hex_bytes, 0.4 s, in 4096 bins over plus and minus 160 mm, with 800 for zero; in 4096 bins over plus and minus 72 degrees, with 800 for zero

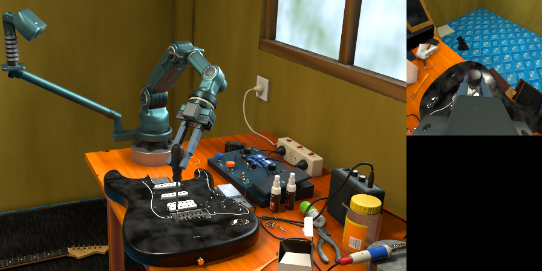R -44 458 1088, -33 72 -61, -88 0 48, 23. Camera 1359, 1 34 94, 100 -3 0

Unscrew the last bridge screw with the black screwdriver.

7EB8127FA9CB7F461BFFF
